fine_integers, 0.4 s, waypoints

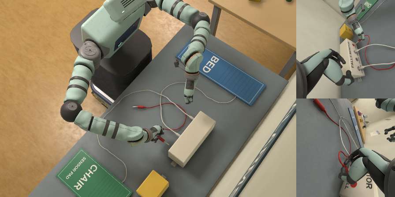R 593 -291 842, 37 1 -93, -1 100 0, 5, tips 14 26 91, 15 48 92, 6 38 53. L 612 -85 986, 18 9 -98, -45 89 0, 14, tips 14 -21 90, 14 -59 91, 5 -36 62. Base. Camera 882 -588 2280, -30 27 -92, 77 64 -6
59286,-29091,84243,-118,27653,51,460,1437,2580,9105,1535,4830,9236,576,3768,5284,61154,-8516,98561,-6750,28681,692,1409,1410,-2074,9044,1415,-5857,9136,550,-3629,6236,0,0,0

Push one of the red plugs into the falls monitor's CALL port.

61055,-29029,84614,-125,27645,44,38,1523,3872,8408,1784,3632,8456,577,3770,5275,61184,-8525,98537,-6750,28686,691,1440,1441,-2054,9013,1373,-5909,9128,551,-3608,6234,7,0,0
